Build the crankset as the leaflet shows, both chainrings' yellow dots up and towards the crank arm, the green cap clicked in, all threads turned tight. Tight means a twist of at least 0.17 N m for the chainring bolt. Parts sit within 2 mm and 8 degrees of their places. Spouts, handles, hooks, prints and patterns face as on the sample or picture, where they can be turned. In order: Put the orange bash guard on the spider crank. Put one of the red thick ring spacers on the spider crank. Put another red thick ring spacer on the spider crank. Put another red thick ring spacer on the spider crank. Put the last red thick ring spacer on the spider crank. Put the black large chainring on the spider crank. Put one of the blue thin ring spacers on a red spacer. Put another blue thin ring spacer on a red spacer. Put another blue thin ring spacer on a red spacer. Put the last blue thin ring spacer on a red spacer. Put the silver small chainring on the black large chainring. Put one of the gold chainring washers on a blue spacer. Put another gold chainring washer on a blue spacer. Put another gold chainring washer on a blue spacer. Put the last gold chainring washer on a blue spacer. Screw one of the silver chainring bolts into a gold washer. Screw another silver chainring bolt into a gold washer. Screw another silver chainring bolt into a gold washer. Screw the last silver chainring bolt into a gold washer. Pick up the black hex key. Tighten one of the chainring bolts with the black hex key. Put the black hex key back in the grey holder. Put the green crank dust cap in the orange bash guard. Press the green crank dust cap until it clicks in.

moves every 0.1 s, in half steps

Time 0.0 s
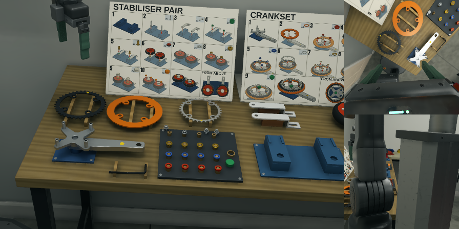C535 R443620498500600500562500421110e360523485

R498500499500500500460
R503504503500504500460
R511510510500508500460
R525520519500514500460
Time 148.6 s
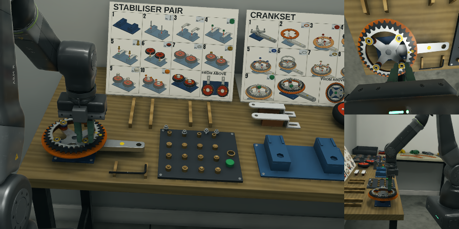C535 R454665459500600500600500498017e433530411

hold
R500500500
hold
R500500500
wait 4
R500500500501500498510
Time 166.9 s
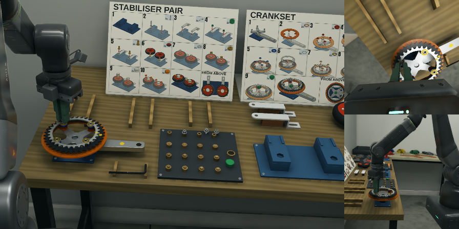C535 R436663478500600500589500455009e425534419

R501500498500606500500
R501500498500606500500
R501500498500608500500
R501500498500608500500
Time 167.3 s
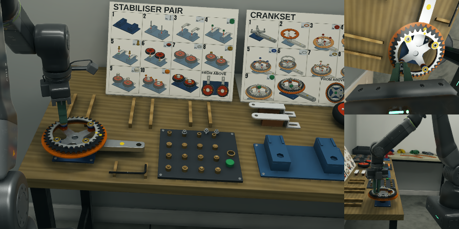C535 R436663478500600500528500404009e425534419

R501500498500608500500
R501500498500608500500
R501500498500608500500
R501500498500606500500
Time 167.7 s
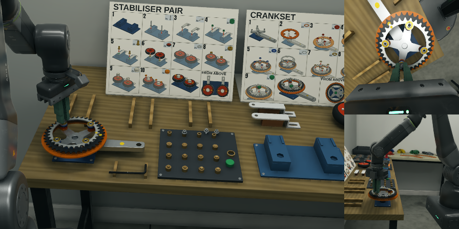C535 R436664478500600500440500420009e425534419

R501500498500606500500
R501500498500600500500
R501500498500562500500
R501500498501522498500
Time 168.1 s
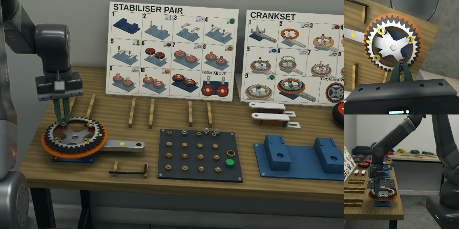C535 R436664478500600500406500466009e425534419

hold
hold
R501500498500500500510
R501500498500500500509
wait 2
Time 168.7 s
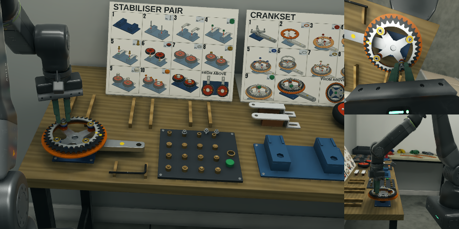C535 R436664478500600500406500467019e425534419

hold
hold
R501498498500492500500
R501498498500454500500
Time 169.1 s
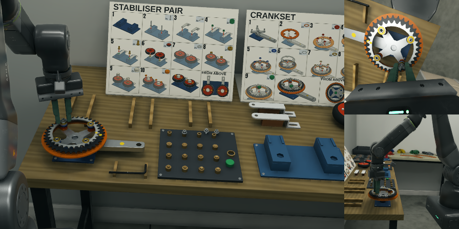C535 R436664478500600500408500460018e425534419

R498498499500414500500
R498498499500396500500
R501498498500392500500
R501498498500392500500
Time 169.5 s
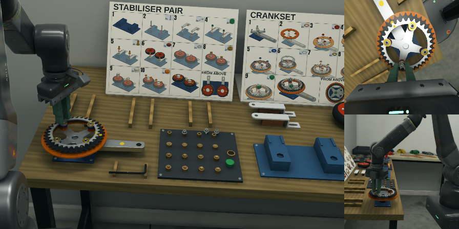C535 R436663478500600500464500407018e425534419

R501500498500392500500
R501500498500392500500
R501498498500392500500
R499498497500392500500
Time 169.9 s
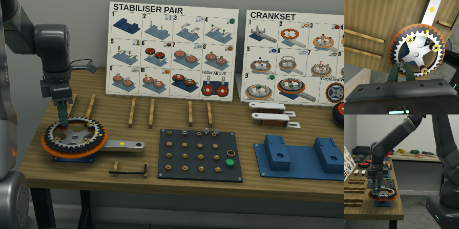C535 R436663478500600500544500410018e425534419

R499500497500392500500
R501500498500392500500
R501498498500394500500
R501498498500394500500
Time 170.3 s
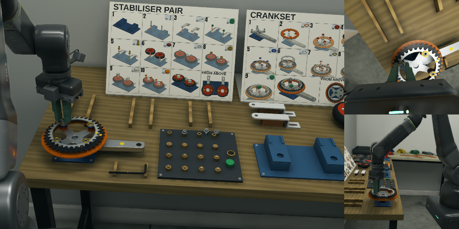C535 R436664478500600500596500471018e425534419

R501498498500392500500
R501498498500392500500
R499498497500392500500
R499500497500392500500
